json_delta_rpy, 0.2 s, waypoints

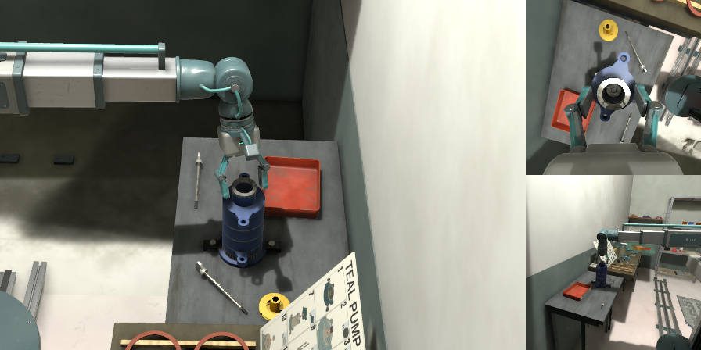R 756 -4 161, 12 -32 -94, -94 -33 0, 68. Base. Camera 745 -977 1252, 3 68 -73, 100 0 4

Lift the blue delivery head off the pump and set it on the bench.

{"arm": {"position": {"x": 0.0, "y": 0.1, "z": 0.0}, "rotation": {"roll": 0.4, "pitch": 0.3, "yaw": 0.0}, "grip": 0.29}}
